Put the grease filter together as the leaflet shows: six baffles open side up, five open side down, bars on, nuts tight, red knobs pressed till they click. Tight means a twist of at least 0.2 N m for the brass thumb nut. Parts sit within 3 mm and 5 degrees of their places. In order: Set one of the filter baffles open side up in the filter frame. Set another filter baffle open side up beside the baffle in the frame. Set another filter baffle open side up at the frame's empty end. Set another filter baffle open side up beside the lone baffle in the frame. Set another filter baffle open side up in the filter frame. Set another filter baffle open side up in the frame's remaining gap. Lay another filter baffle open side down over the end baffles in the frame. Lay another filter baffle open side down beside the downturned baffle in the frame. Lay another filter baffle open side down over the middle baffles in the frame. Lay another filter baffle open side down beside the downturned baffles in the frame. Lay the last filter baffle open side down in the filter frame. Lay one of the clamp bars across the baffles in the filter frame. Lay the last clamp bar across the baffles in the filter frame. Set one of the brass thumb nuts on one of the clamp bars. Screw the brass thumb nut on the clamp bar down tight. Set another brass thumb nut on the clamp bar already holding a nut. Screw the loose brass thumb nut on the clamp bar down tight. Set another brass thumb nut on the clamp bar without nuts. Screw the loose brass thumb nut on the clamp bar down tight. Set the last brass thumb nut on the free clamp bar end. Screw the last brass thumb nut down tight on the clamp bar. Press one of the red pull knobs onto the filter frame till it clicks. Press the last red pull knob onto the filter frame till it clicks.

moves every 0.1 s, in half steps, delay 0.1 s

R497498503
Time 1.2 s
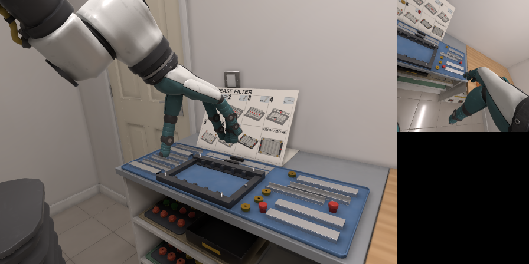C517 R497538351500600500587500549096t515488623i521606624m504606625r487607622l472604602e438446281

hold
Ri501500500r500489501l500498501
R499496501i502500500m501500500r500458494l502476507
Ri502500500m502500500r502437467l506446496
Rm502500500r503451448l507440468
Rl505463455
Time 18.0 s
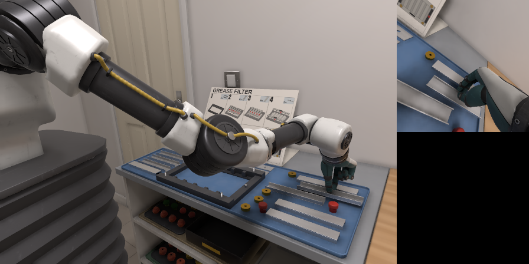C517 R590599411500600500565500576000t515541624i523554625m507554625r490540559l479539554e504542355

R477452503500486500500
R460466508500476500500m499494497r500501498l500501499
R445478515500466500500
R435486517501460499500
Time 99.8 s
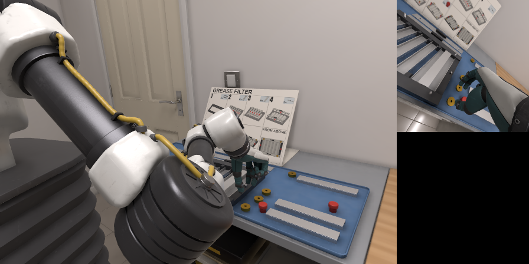C517 R530590400500600500566500575035t514522624i524572626m506572626r490540566l479540559e494541303

B487463503
B488466503
B488468503
B489470502
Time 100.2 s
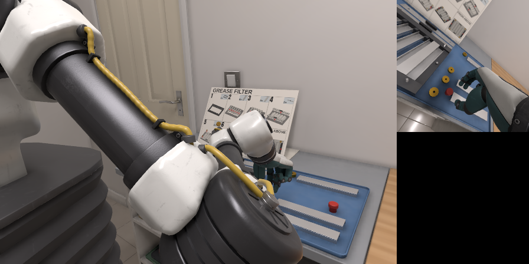C517 R543590390500600500565500576035t514522624i524572626m506572626r490540566l479540559e506541293

B490472502
B491474502
B492477502
B493479501
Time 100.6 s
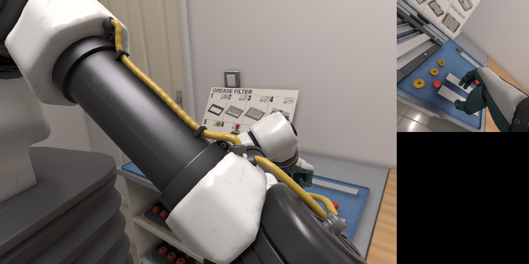C517 R551590383500600500565500576035t514522624i524572626m506572626r490540566l479540559e515541286

B494482501
B495485501
B496488501
B497491501
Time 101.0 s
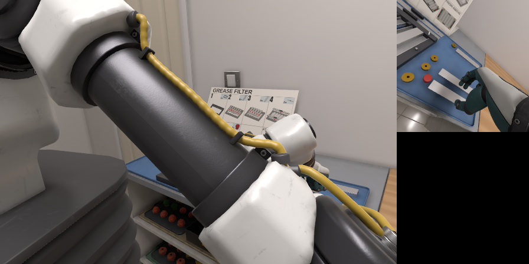C517 R556590379500600500565500576035t514522624i524572626m506572626r490540566l479540559e521541282

B498494501
hold
hold
hold
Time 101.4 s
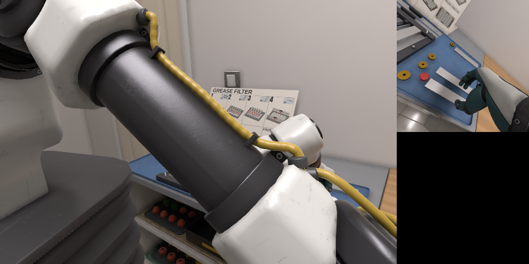C517 R557590378500600500565500576035t514522624i524572626m506572626r490540566l479540559e522541281

R497508503
R496520501
R493524501
R493522501
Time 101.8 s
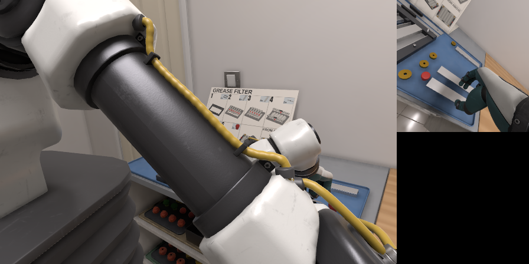C517 R556594379500600500565500576035t514522624i524572626m506572626r490540566l479540559e518545282

R493516501
R494510503
hold
hold
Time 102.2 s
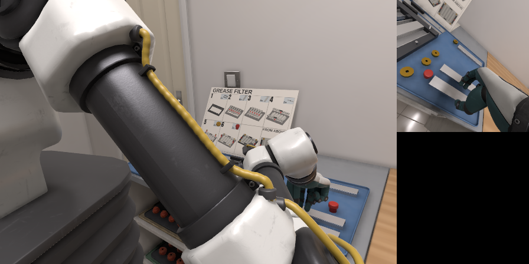C517 R555596379500600500565500576035t514522624i524572626m506572626r490540566l479540559e515548283

hold
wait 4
R501514504
R503532506
R503534506
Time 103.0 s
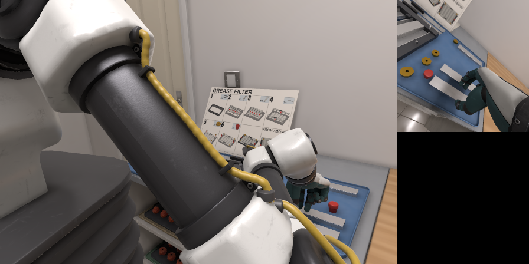C517 R556600379500600500565500576035t514522624i524572626m506572626r490540566l479540559e512551284

R500524503
R499516501
R499510501
hold
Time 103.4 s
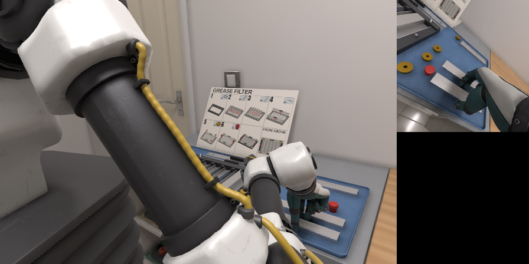C517 R556604379500600500565500576035t514522624i524572626m506572626r490540566l479540559e509554286

hold
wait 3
R500496500
hold
hold
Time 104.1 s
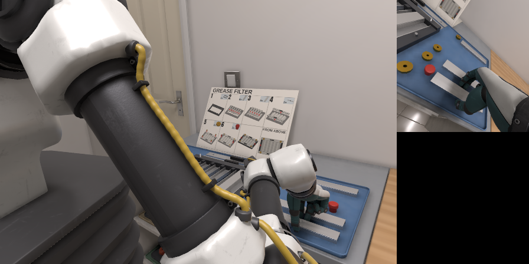C517 R556604379500600500565500576035t514522624i524572626m506572626r490540566l479540559e510554286

hold
Rt501505500i500494500m500494500
hold
Rt500505500i500494500m500494500
Rt500499500i500496500m500499500
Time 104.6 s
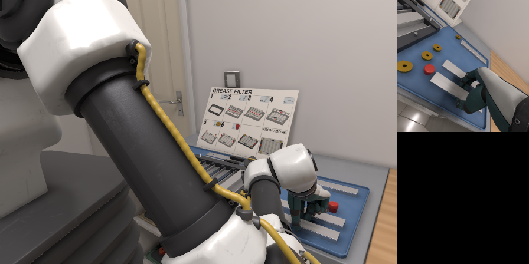C517 R556604379500600500565500576028t515525624i524568626m506568626r490540566l479540559e510554286

Rt500505499i500497499m500497499r500500499
Rt501511497i499495498m500495497r500500497l500500498
Rt502516496i499494498m500493497
Rr500500497l501500497
R499492501i499493498r500500497
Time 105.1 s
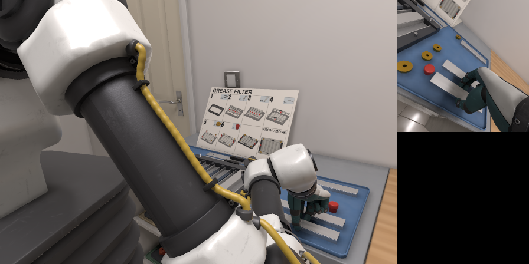C517 R556604379500600500565500576025t515526624i524566625m506566625r490540563l479540557e510554286

R497484500r500500497l501501498
R499470501t501514497r500500497l500500498
R499452501
R493446507499496501500r500501497l500500498
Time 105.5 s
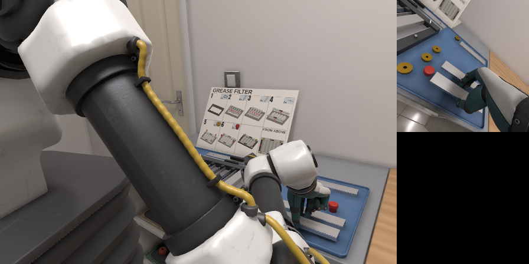C517 R556600379500600500565500576025t515526624i524566625m506566625r490540560l479540554e514550284

R484456518499486501500
R474468534500476500500
R466478548500466497500r499501498l500501498
R459486558500460497500
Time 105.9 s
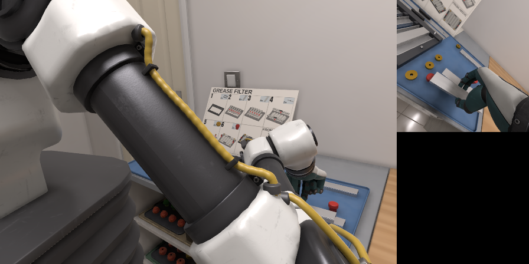C517 R552592385501600500551500586025t515526624i524566625m506566625r490541557l479540552e515550288

R456494561499456499500
R452498562500454500500r500502499l500501499
R452498562501454499500
R453496564501454499500
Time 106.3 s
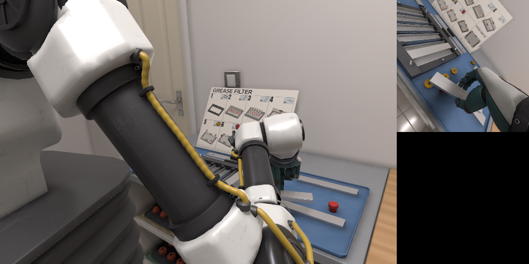C517 R543591396501600500525500597025t515526624i524566625m506566625r490543556l478542551e508559302

R453496564501452499500
R453498561500452497500
R453498561500454497500
R453496561501454499500
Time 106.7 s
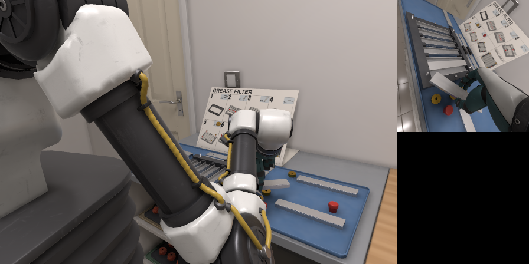C517 R534591410503600501491499600025t515526624i524566625m506566625r490543555l478542550e502564319

R453496561501454499500
R453496561500454497500
R452496562500454497500
R453496561501454499500
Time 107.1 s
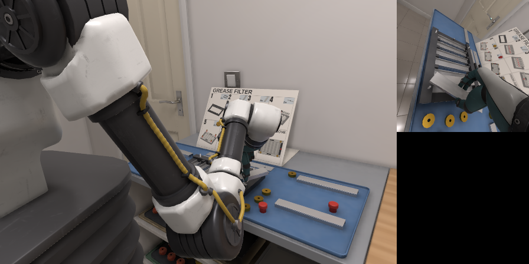C517 R524591423504600502458499591025t515526624i524566625m506566625r490543555l478542550e496563337

R455500556501456499500
R460502551501460499500
R466504542500466500500
R473502532500474500500
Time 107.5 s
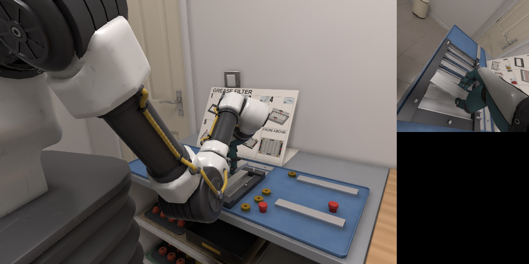C517 R516592435503600504432499573025t515526624i524566625m506566625r490543556l478542550e492559353

R477502523500482497500
R486504514501490499500
R493510504
R497510500
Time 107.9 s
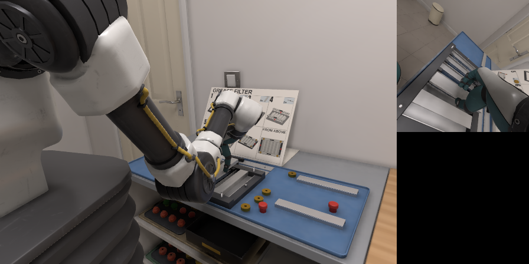C517 R512594439503600504424500565025t515526624i524566625m506566625r490543556l478542550e491556357

R499504499
hold
hold
Rt500515496
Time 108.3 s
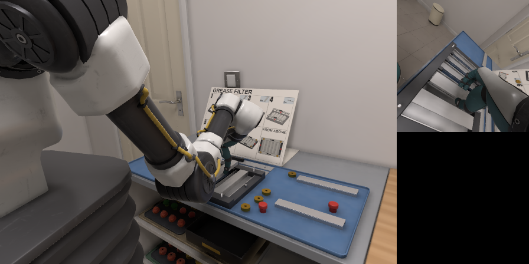C517 R512595439503600505424499565025t515526624i524566625m506566625r490543556l478542550e490557357

hold
hold
hold
R496498499499498499500
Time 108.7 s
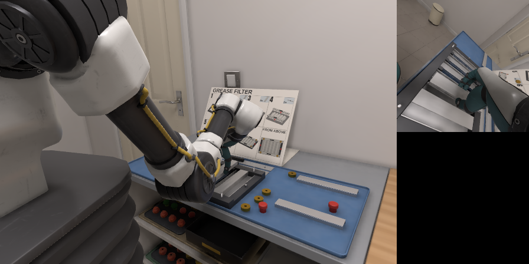C517 R512595439503600505424499565025t514526624i524566625m506566625r490543556l478542550e490557357

R497496497
hold
hold
hold
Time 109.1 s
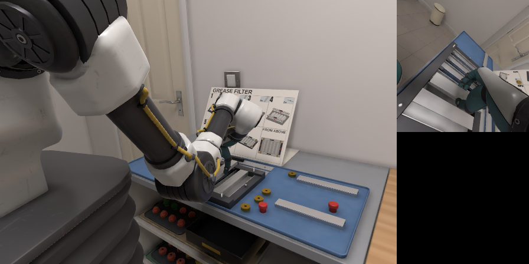C517 R512595439504600504423500564025t514526624i524566625m506566625r490543556l478542550e490556357

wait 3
R496506499503502500500
R494514497503504500500
R493514496t502515496
R494508497500502500500
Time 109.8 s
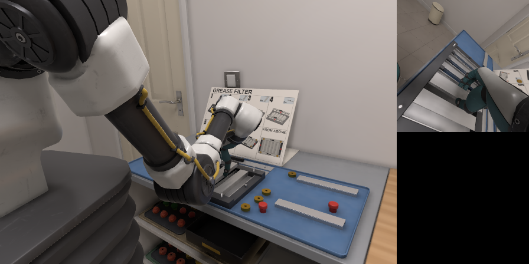C517 R512598439504600505425499566025t514526624i524566625m506566625r490543556l478542550e490558356

R496508499497500503500
R497508500494500506500
R500508500493500504500
R500506500494500503500
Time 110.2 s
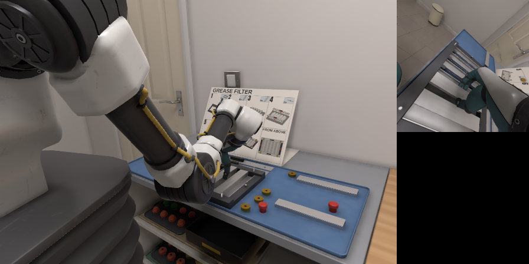C517 R512600439501600502425499566025t514526624i524566625m506566625r490543555l478542550e490556357

hold
R497498500
hold
hold
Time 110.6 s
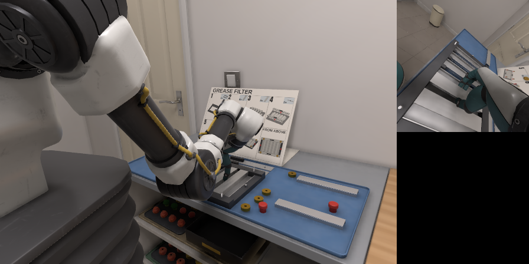C517 R512601439500600500425500566026t515526624i524567625m506567625r490543556l478542550e491556358

hold
Rt501507498i500497499m500497499
Rt499500500i500499500m500499500
R497496500t500498500i500502500m500502500
Rt500498500i500502500m500502500
hold
Rm500501500
hold
R497494500
R497488500
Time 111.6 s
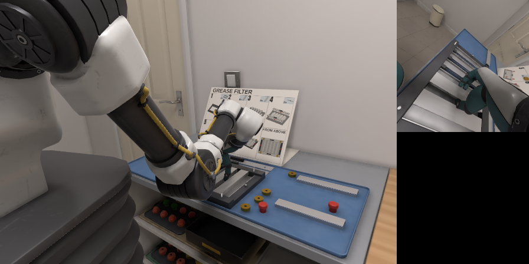C517 R512601439500600500425500566030t514523624i524569625m506569625r490543556l478542550e491556358

R499480499
R497468497i500501500r500499501l500500501
R497452497m500501500r500498504l500498504
R507454496500506500500l501497504
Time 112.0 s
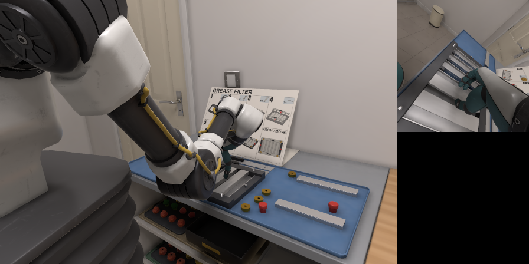C517 R511595439500600501425500566031t514523624i524569625m506569625r490542557l478541552e491556358

R525472494500514500500t501501500r500498506l500499503
R545490489499526501500r500500504l500500502
R564496485500538500500r500500504l500500502
R581496482500546500500r500500502
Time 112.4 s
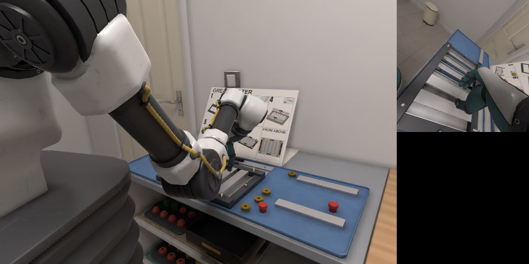C517 R521592437500600500438500579030t515524624i524570625m506570625r490541563l478540556e496556354

R586496479500548500500r500500502l501500502
R589496479500550500500r500500502
R591496480501552499500l500500502
R589496479501552499500
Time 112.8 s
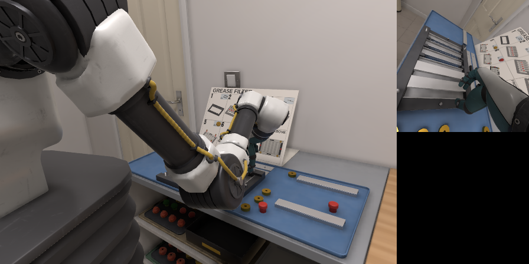C517 R538592433499600500466500594030t515524624i524570625m506570625r490541565l479540558e505556346

R589498479500552500500l500500501
R591496480500552500500l501500501
R591496480500552497500
R589496479500552497500
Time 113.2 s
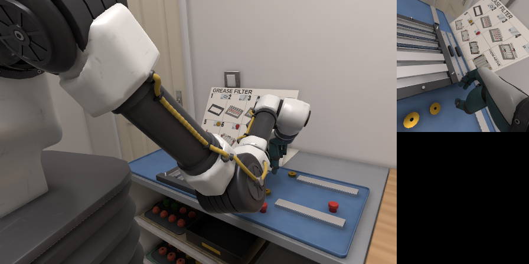C517 R558592429499600500504500600030t515524624i524570625m506570625r490541566l479540559e512553342

R588496480501550499500
R588498480501550499500
R582504480499548499500
R575510482499544499500
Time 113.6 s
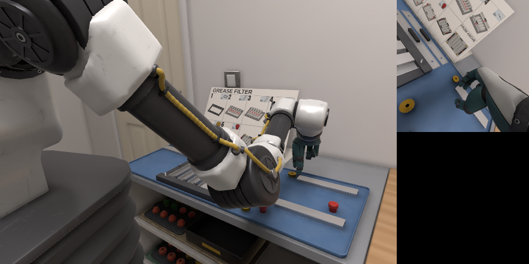C517 R577592425499600501540499592030t515524624i524570625m506570625r490541566l479540559e516550343

R564516485499536499500
R547516487499528499500
R533510490500522497500
R517504494500514497500
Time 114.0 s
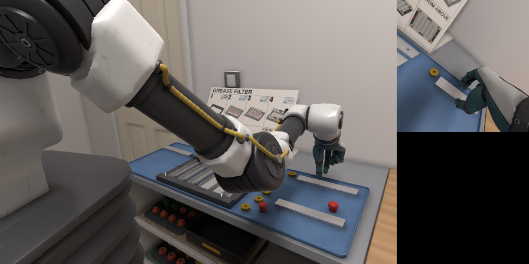C517 R590596422499600500562500579030t515524624i524570625m506570625r490541566l479540559e518546347

R506500497
hold
hold
hold
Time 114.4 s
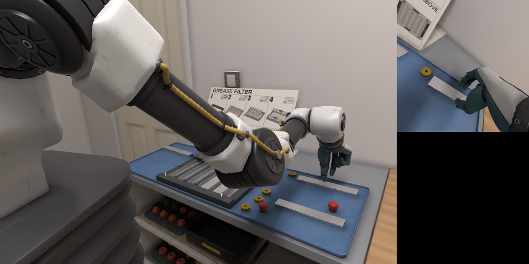C517 R592597422500600500565500576030t515524624i524570625m506570625r490541566l479540559e518546348

hold
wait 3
R497512500t500497500i500503500m500502500
R499528501
R499530499i500502500
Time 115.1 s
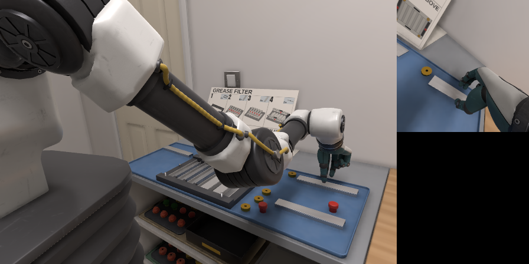C517 R592601422500600500565500576035t515522624i524572625m506572625r490541566l479540559e518546349

R499522499500500500500
R499514499
R497504500
R496500499
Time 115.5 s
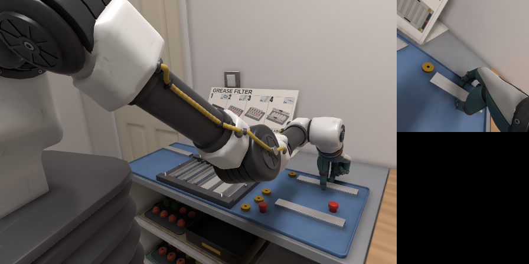C517 R592604422500600500565500576036t515521624i524572625m506572625r490541566l479540559e517545351

hold
R497496497
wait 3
Rt500505500i500495500m500495500
hold
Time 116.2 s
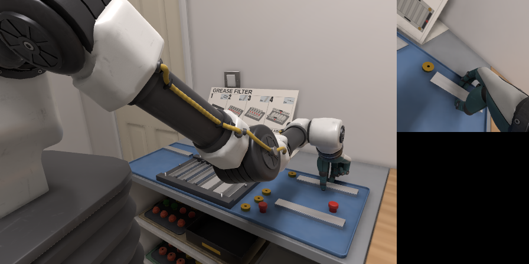C517 R592604422500600500565500576033t515522624i524571625m506571625r490541566l479540559e517545350

Ri500495500m500495500
Rt500501500i500495500m500494500
Rt500502500i500499500m500498499
Rt501508498i499497499m500497498r500500498l500500499
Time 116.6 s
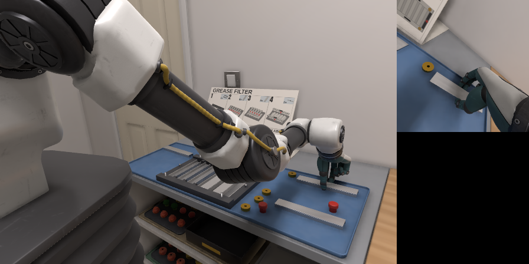C517 R592604422500600500565500576027t515524624i524567626m506566626r490541566l479540559e517545350

Rt501515496i499496498m500496497r500500497l500500497
Rt501515496i499494498m500494498
R497490500i499493498m499493498r500500497l501500498
R496482499t501513497r500500497l501501498
R496468499l501501498
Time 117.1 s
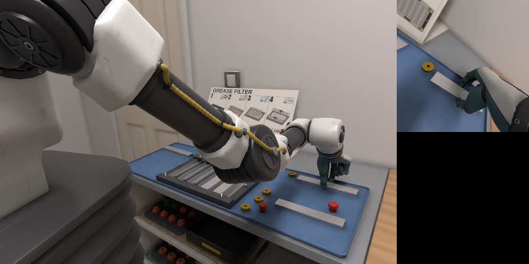C517 R592604422500600500565500576025t515527624i524567625m506567625r490541562l479540556e517545350

R497452497r500500497l500500498
R490444501500494500500l500500498
R472452506500486500500
R449466511500476500500r500501498l500501498
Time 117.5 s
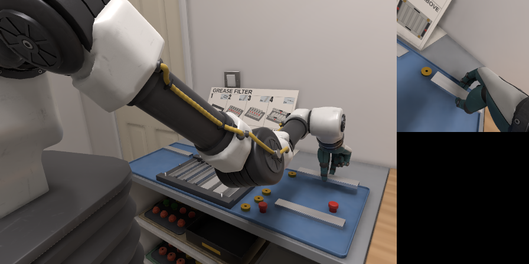C517 R590594423500600500561500579025t515526624i523567625m506567625r490541559l479540553e518546347

R429478517500468500500
R417486521501460499500
R409492522501454499500t500513497m500493498r499501498l500501499
R408496524500454497500
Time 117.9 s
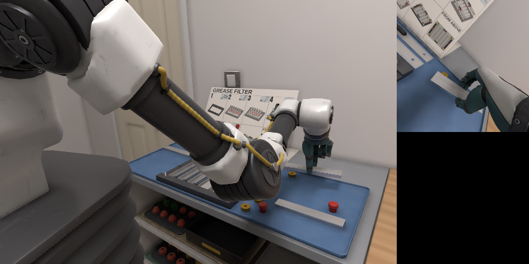C517 R576591426501600501541499591025t515526624i523567625m506567625r490541557l479541552e514552343

R407496525499454499500
R407496525500454500500
R405496524500452500500
R407498522501454499500
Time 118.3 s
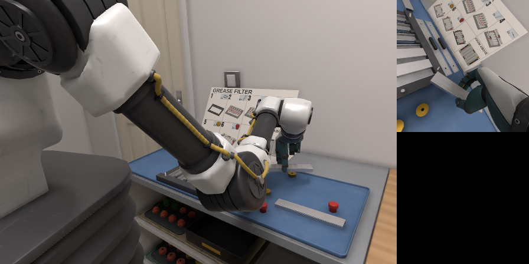C517 R557591432502600501508499600025t515526624i523567625m506567625r490542556l478542551e508555344

R408496524501454499500
R405496524500454500500
R407494525500454500500
R405496524501452499500
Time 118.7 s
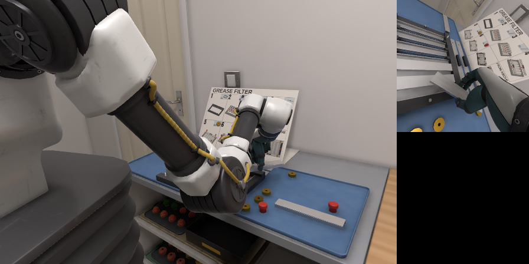C517 R537591437503600502474499597025t515526624i523567625m506567625r490542556l478542551e500557350

R408496524500454497500
R408496524499456499500
R412498522500458500500
R421502520501460499500
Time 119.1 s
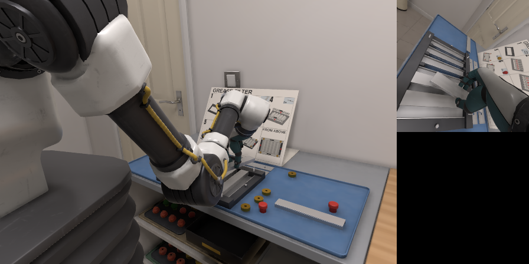C517 R516591443504600504440499580025t515526624i523567625m506567625r490542556l478542551e490556357

R433504515501466499500
R448504513500474500500
R460502508500482500500
R473504504500488500500
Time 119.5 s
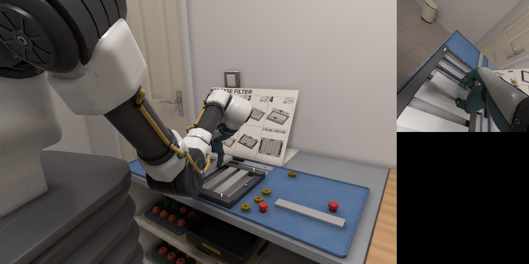C517 R505593446503600505426499568025t515526624i523567625m506567625r490542556l478542551e484555362

R487510501
R494512500
R497506500
hold
